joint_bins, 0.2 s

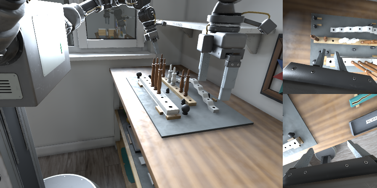R joints 130 21 -129 85 -71 39 148, 578 -248 1035, 0 0 -100, 0 -100 0, 110. L joints 129 57 -125 103 -69 6 135, 562 447 978, 34 0 -94, 2 -100 1, 30. Torso joints 638. Base. Camera 372 -642 1187, 9 91 -41, 100 -8 3

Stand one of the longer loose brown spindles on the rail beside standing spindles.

128 128 128 127 128 128 127 255 124 132 126 104 125 128 117 69 128 128 128 128
